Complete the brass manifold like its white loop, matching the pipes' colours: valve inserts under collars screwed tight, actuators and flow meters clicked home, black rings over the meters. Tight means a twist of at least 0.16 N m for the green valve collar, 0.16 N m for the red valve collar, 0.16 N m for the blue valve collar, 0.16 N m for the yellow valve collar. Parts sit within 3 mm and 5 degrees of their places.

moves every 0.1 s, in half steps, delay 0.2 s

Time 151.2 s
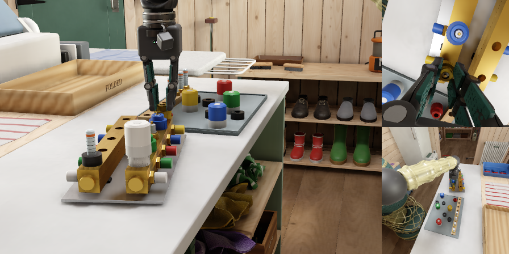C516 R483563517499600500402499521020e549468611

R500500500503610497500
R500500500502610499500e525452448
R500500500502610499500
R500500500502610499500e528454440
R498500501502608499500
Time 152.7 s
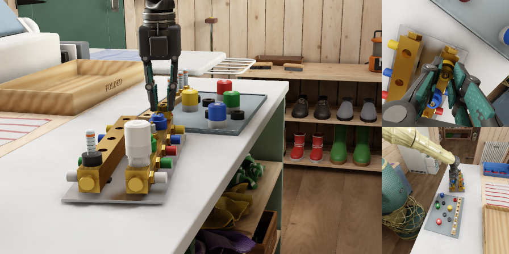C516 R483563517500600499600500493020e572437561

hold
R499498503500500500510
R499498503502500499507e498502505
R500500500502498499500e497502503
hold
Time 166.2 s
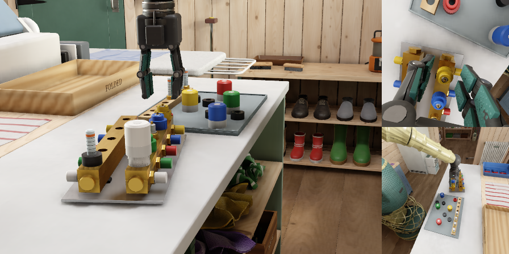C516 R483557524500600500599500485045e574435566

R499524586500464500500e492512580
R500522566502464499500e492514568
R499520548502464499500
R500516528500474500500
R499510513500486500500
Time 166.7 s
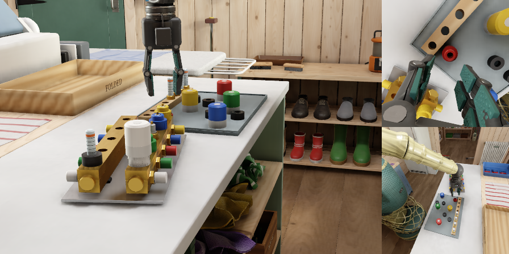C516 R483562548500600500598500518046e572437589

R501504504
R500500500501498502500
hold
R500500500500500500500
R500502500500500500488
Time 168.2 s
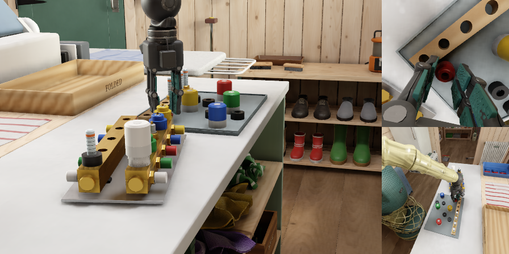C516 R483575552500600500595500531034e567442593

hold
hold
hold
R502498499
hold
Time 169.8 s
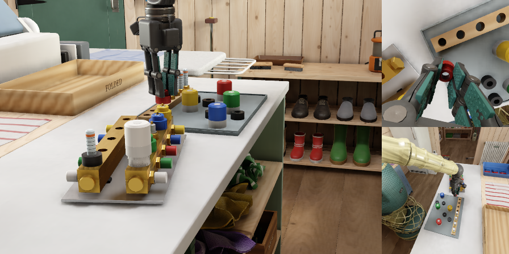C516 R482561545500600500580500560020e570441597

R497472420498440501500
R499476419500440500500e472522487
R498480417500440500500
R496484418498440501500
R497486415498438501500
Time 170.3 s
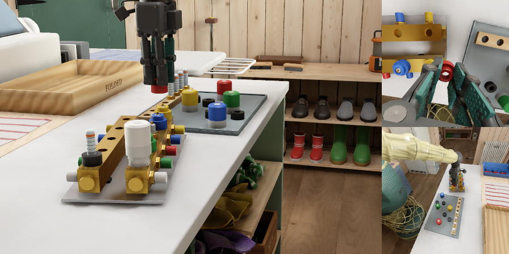C516 R481551524500600501534499594020e565445594

R497492415498438501500e463532471
R497498415497440499500e459538471
R497504422498440501500e461538470
R498508428500440500500
R500512438498440501500
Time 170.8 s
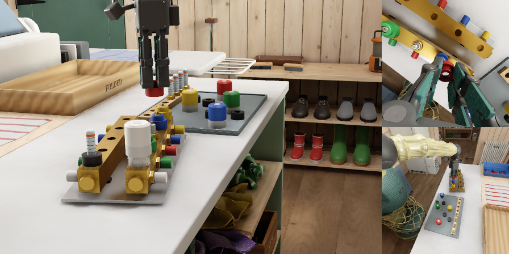C516 R480548501500600500477500597020e555453587

R498516451498440501500
R498520468498440501500e471538498
R499520481498442501500e472538506
R501516491500456500500e482526509
R501508497500474500500
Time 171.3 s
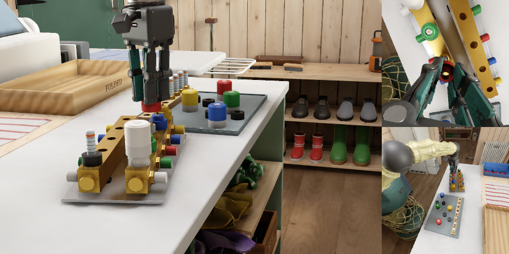C516 R480552486500600500428500570020e546462581

R502504499
R502502499500498500500
R500500500
hold
R500500500
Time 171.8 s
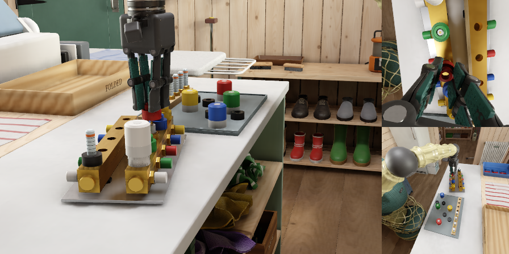C516 R480554485500600500414500552020e544466582

R500512500
R500522500
R500526500
R500524500
R500520500
R499516498
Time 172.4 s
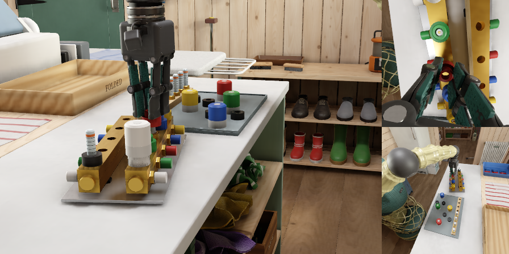C516 R480558485500600500414500552020e543467581

R502514499
R502512499500502500500
R500508500500514500500e500502500
R500502500500534500500e504492494
R500502500500564500500
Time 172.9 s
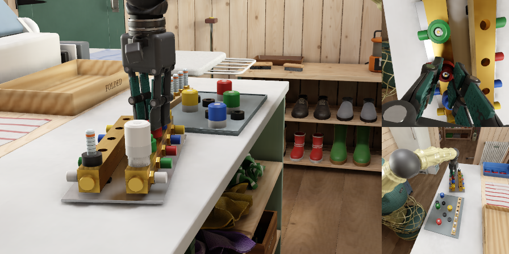C516 R480563485500600500415500552020e542469581

R500502500500592500500e524464467
R500502500502604499500
R498502501502606499500e529460454
R498502501502606499500
R498502501502606499500e533462446
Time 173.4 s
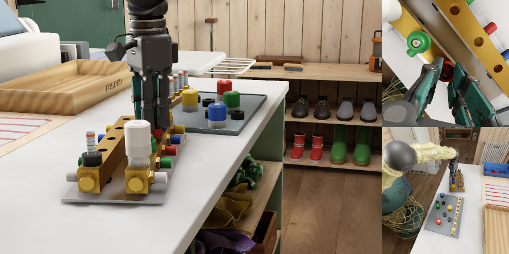C516 R480563485500600500464500593020e547462574

R498502501502608499500
R498502501502606499500e536466439
R498502501504606499500
R498502501504604499500e536474432
R498502501504600499500
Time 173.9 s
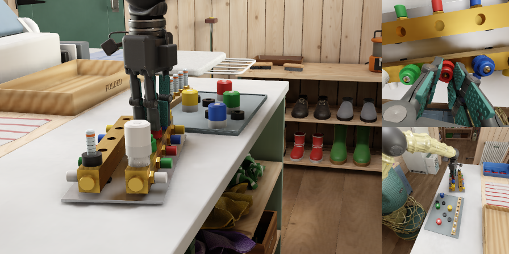C516 R480563485500600499559501581020e556452561

R499502503504592499500e522486453
R499502503504580499500e510494477
R499502503502566499500e500502496
R499502503502542499500e495504504
R499502503502518499500
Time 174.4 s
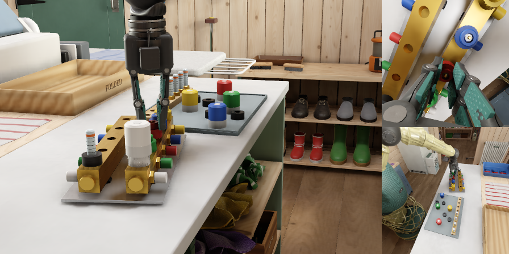C516 R480563485500600500600500506020e563446548

hold
hold
R499502503500498500510
R499502503500498500507
hold
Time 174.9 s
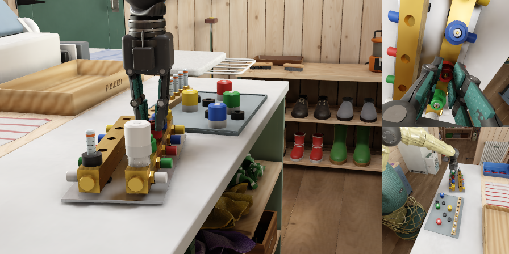C516 R480563485500600500599500486020e562447549

hold
R501502497502496499500
R501498497500482500500
R501496497500460500500
R500498500500428500500e474518549
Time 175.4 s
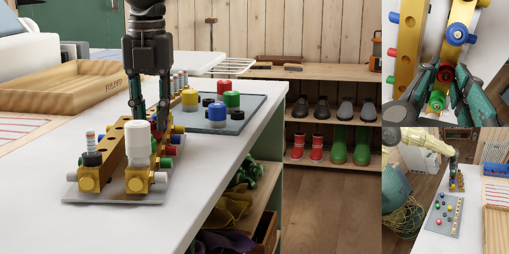C516 R480563485500600500599500487027e562447549

R501500502500402500500
R499500503498390501500e460532567
R500498500498390501500
R501500497500390500500e459540561
R501500497500390500500
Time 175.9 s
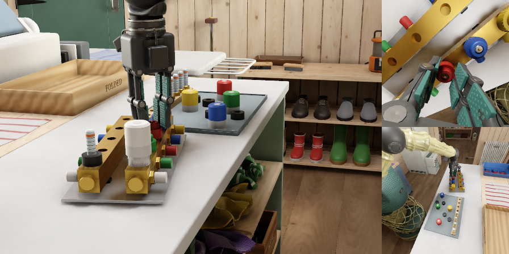C516 R480562485500600500584500555027e555452561

R500500500498388501500
R500500500498388501500e466546550
R502500499500388500500
R500502500500390500500e468550540
R500500500500390500500
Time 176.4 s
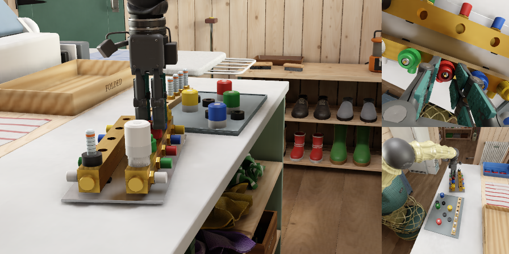C516 R480562485499600500494500600027e546463576

R500500500498390501500e473548534
R502500499498390501500
R500500500500390500500e478546526
R502500499500390500500
R500500500500392500500e480544521
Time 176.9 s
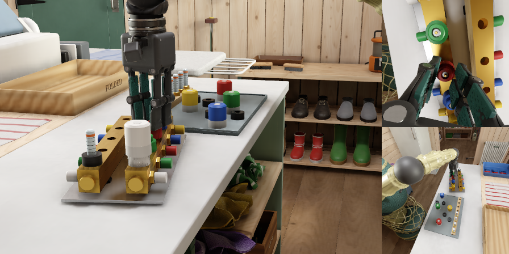C516 R480562485500600500411500546027e538475585

R500500500498394501500
R500500500498396501500e483542517
R501500497500406500500
R502500499500420500500e488530509
R500500500500452500500
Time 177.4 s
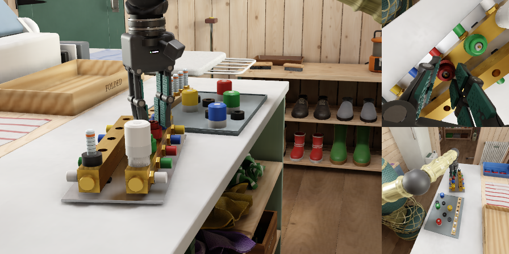C516 R480562485500600500414500449027e533487591

R500500500500482500500
R500500500
R502500499500500500473
R500500500
hold
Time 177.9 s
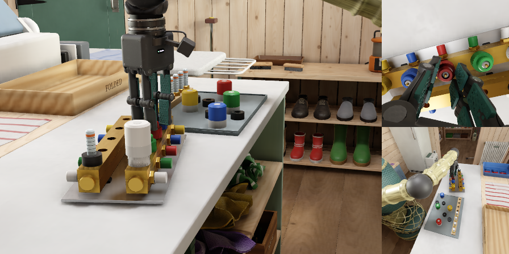C516 R480562485500600500440500420027e532491592

hold
R500500500500504500500
R500500500500530500500
R500500500500562500500e509480495
R500500500502586499500
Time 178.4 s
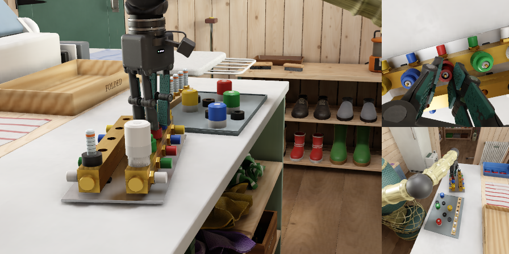C516 R480562485500600500439500421020e532491592

R500500500502600499500e514464486
R500500500502608499500
R500500500502610499500e518458480
R500500500502610499500
R500500500501610497500e520458475
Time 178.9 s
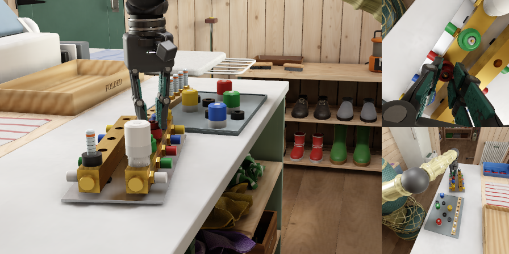C516 R480562485500600500401500488020e535482589

R500500500501610497500e520460473
R500500500502608499500e523458470
R500500500502610499500
R500500500502610499500e526456462
R500500500504610499500
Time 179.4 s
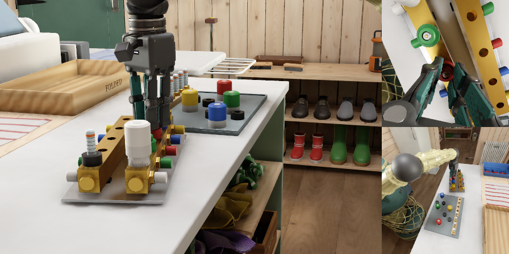C516 R480562485500600500439500579020e541471582

R500500500501608497500e529456454
R500500500504608499500e531458452
R500500500504610499500
R500500500504610499500e535462441
R500500500504610499500
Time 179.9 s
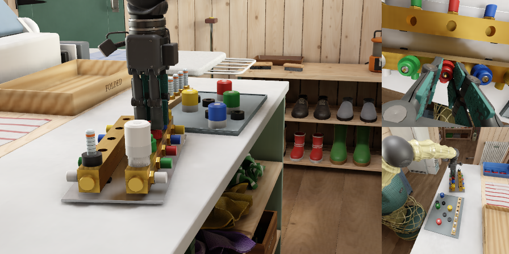C516 R480562485500600499536501593020e549459572

R498500501502610499500
R498500501502606499500e537470436
R498498501504588499500
R498498501502564499500
R498498501502536499500
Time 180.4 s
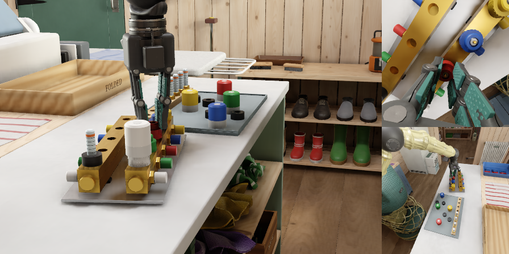C516 R480562485499600499598501518020e559449556

hold
R499498503500502500500
hold
R498498501500498500510
R498498501500498500507
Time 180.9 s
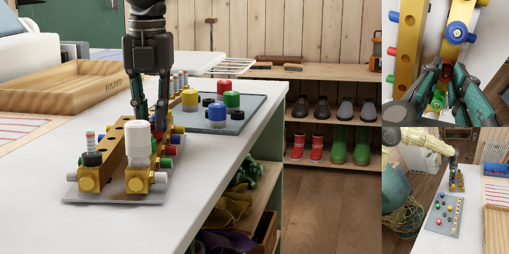C516 R480563485500600500599500486020e562447549

hold
hold
R502500499500498500500
R502500499500486500500e491506514
R500502500500468500500
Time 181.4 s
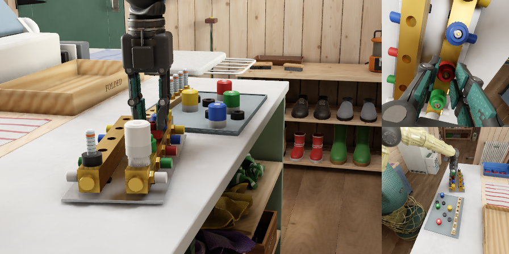C516 R480562485500600500599500487027e562447549

R501502502500436500500
R502502499500406500500e464524557
R500500500498392501500
R500500500498388501500e459538565
R502500499500388500500
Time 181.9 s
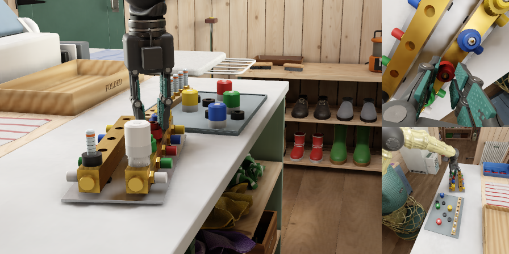C516 R480563485500600501595500532027e557450558

R502500499500390500500e463542555
R500500500500390500500
R500500500497390499500e465546548
R502500499497388499500e466550545
R500500500498390501500e471548541
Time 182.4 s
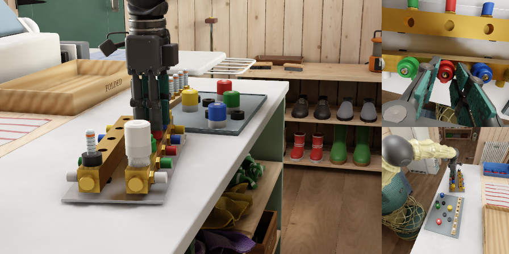C516 R480563485500600501520500598027e547460573

R500500500499390503500e473546534
R500500500500388500500
R502500499500388500500e474548527
R499500498498390501500
R500500500498392501500e479544523
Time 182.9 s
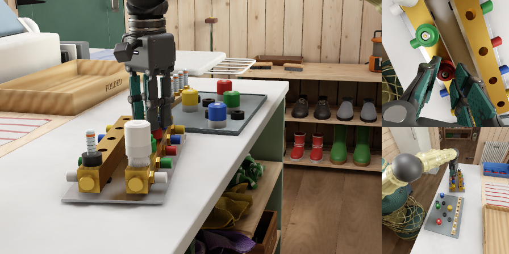C516 R480563485500600500425500566027e539473584

R500500500498392501500
R502500499500394500500e481544518
R502500499500394500500
R500502500498404501500e486536514
R500500500498416501500
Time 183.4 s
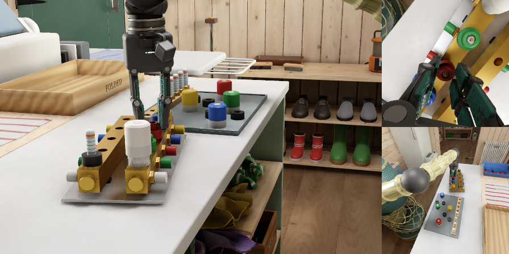C516 R480562485500600500404500471027e534485590

R500500500500444500500
R501500497500478500500
hold
R500498500500500500473
hold
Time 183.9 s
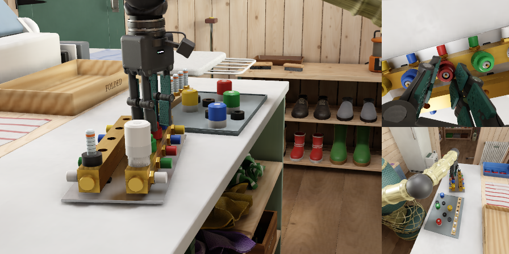C516 R480563485500600500439500421027e532491592

hold
hold
hold
R500500500500524500500e501500502
R500500500500554500500
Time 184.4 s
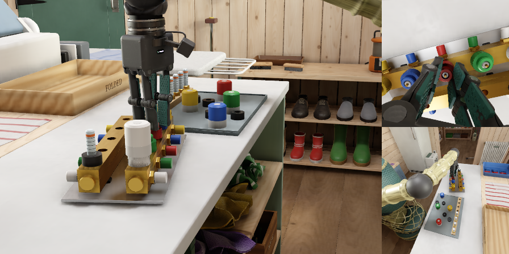C516 R480563485500600500439500421020e532491592

R500500500500582500500e512470491
R500500500502600499500e515464488
R500500500502608499500e515462483
R500500500502608499500e516460481
R500500500504608499500
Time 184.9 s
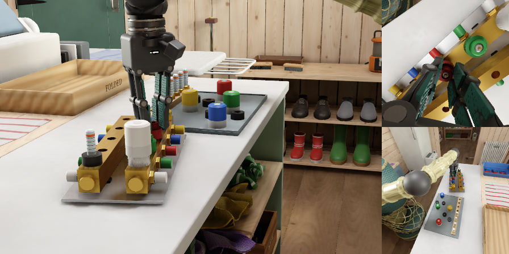C516 R480563485500600500406500465020e534486591

R500500500504610499500e520456473
R500500500502610499500
R500500500502610499500e523458470
R500500500504610499500
R500500500502610499500e525456465
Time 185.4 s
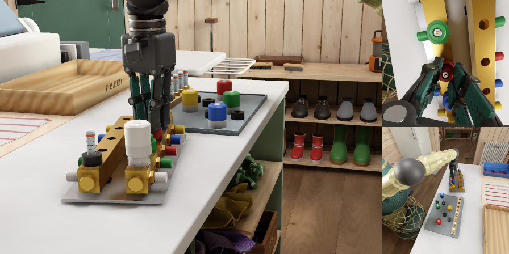C516 R480563485500600499421500562020e539474585

R500500500502608499500
R500500500502608499500e530456456
R500500500504610499500
R500500500504610499500e533458446
R500500500504610499500
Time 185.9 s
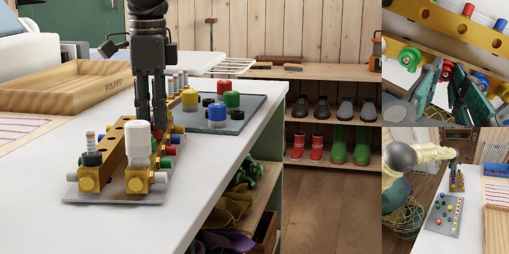C516 R480563485500600499512501599020e546462575

R498500501504608499500e535462441
R500500500504608499500
R498500501502608499500e537468436
R498500501502594499500
R498500501502572499500
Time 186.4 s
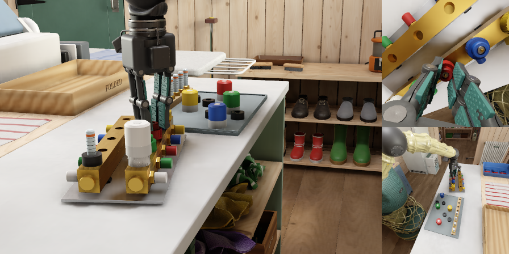C516 R480563485500600500591500541020e556451561

R498500501502542499500
hold
R498500501502502499500
hold
R498500501500498500510
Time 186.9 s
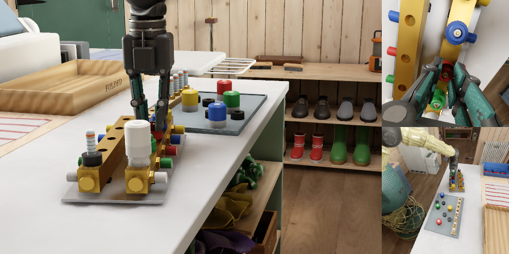C516 R480563485500600500599500487020e562447550

R498500501500498500507
hold
R502500499
hold
R500500500500488500500e492504514
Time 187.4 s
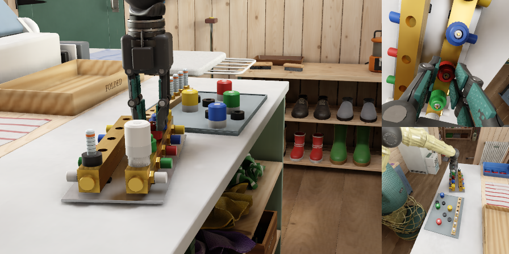C516 R479563485500600500599500487027e562447550

R500500500500472500500
R500502500500444500500
R502500499500412500500e468524555
R502498499500394500500
R499500503498388501500e461538565
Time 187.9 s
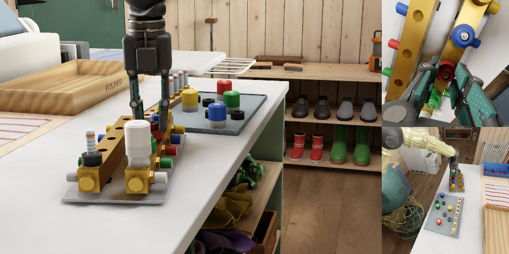C516 R480563485500600500600500509027e559449554

R500500500498388501500
R502500499500388500500e462544558
R502500499500390500500
R500502500497390499500e465546548
R500500500497388499500e466548545
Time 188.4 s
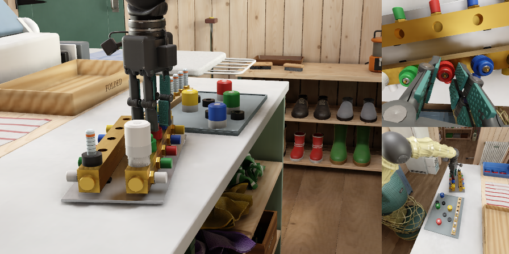C516 R480563485500600500543500590027e549459571

R500500500498390501500e468548540
R501500497499390503500
R501500497500390500500e476546531
R502500499500388500500
R499500503498388501500e477548528
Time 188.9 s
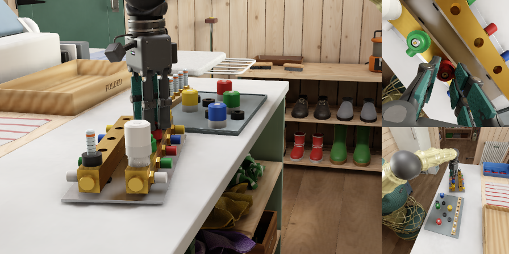C516 R480563485500600500444500583027e541471582

R500500500498390501500
R500500500498394501500e480544521
R500500500500394500500
R500500500500394500500e484540515
R501500497498402501500
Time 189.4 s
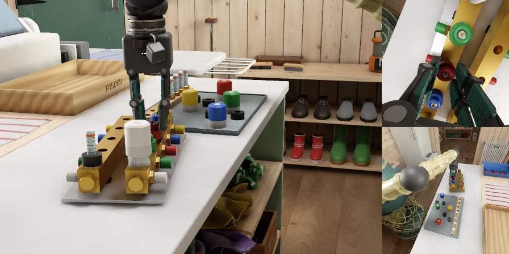C516 R480563485500600500400500495027e535483589

R502502499498414501500e487532511
R500500500499438503500
R500500500500470500500
hold
hold
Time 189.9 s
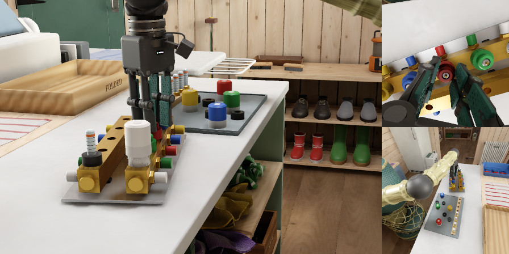C516 R480563485500600500436500423027e531491593

R500500500500502500473
hold
hold
hold
R502500499500516500500
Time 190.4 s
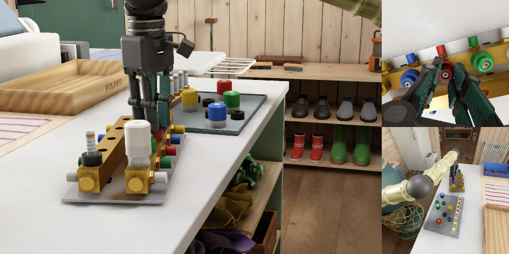C516 R480563485500600500439500421020e531492592

R502500499500548500500e505488496
R502500499502576499500
R502500499502596499500e513468489
R502500499502606499500
R500500500502608499500e516460481
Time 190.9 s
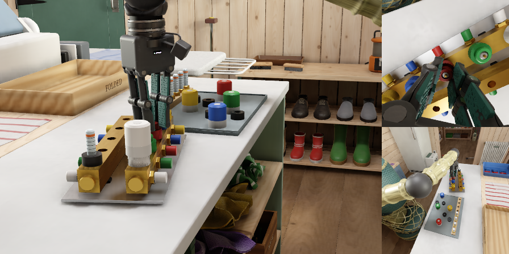C516 R480563485500600500417500444020e533489591

R500500500502610499500e515462479
R500500500504610499500
R500500500504610499500e520456473
R500500500502610499500
R500500500502610499500e523458470
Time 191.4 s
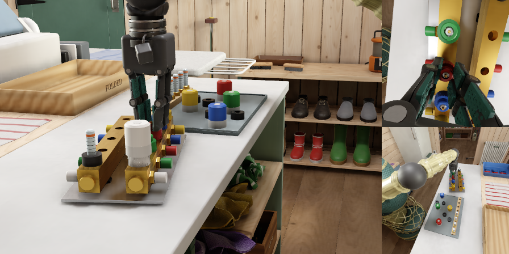C516 R480563485500600500409500541020e537478587

R500500500502608499500
R500500500502608499500e529454463
R500500500502610499500
R498500501502610499500e529456454
R498500501504608499500
